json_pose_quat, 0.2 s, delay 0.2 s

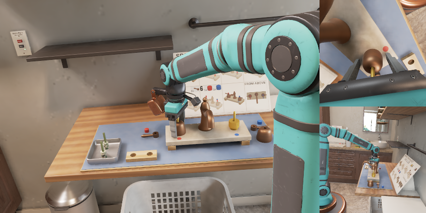R 600 145 827, 0 0 -100, -84 54 0, 74. Camera -289 292 1364, 90 -8 -44, -14 -99 -9
{"arm": {"position": [0.600, 0.145, 0.827], "rotation": [0.000, -0.477, 0.879, -0.001], "gripper": 0.074}}

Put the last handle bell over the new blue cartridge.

{"arm": {"position": [0.600, 0.145, 0.850], "rotation": [0.001, -0.477, 0.879, -0.001]}}
